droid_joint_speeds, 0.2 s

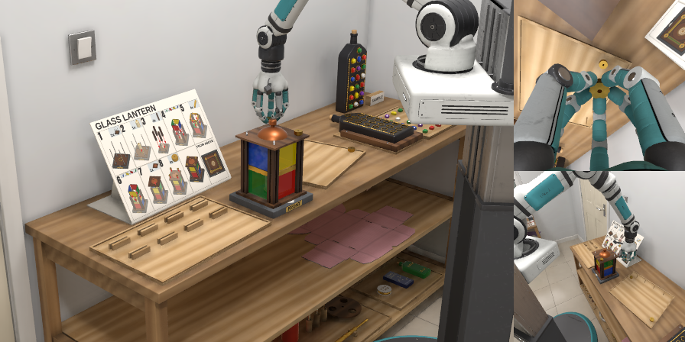R joints 42 54 90 0 35 15, 487 -390 204, 0 0 -100, 54 -84 0, 19, tips 0 -18 146, 17 -5 146, 11 14 146, -10 14 146, -16 -5 146. Torso joints 860. Base. Camera 449 1872 988, 3 -92 -39, -100 -4 1

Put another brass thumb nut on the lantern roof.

[-0.14, -0.22, 0.17, -0.06, 0.07, -1.35, 0.97, 0.000, 0.000, 0.000, 0.000, 0.000, 0.000, 0.000, 0.000, 0.000, 0.000, 0.000, 0.000, 0.000, 0.000, 0.000, 0.000, 0.000, 0.000, 0.00]
